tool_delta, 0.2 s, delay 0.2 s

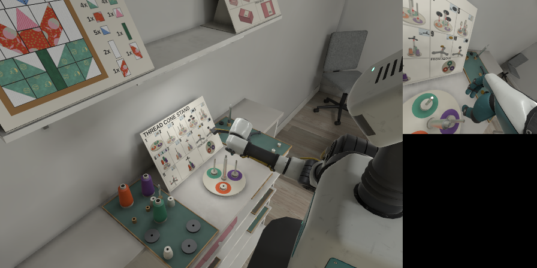R 149 800 930, 0 100 0, 5 0 100, 25, tips 15 28 124, 23 68 125, 7 67 125, -10 40 63, -21 40 57. Base. Camera 941, 1 61 80, 100 -1 0

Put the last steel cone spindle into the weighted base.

R594465492499500495499t500499500i501499500m500499501r500500503l500499502 B500500500
